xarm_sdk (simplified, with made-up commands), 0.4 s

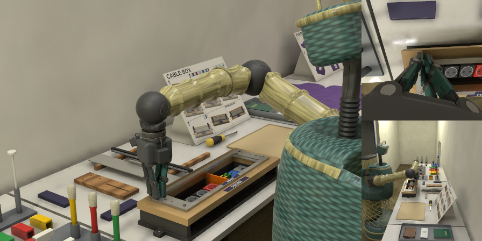R 459 250 93, 0 0 -100, -7 -100 0, 7. Base. Camera -621 964 698, 77 -57 -30, -60 -80 -2
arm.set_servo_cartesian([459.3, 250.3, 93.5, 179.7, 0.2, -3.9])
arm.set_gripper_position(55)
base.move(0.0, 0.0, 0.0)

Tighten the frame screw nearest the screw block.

arm.set_servo_cartesian([453.2, 244.6, 92.4, 179.5, -0.1, -52.1])
arm.set_gripper_position(3)
base.move(0.1, 0.1, 0.0)
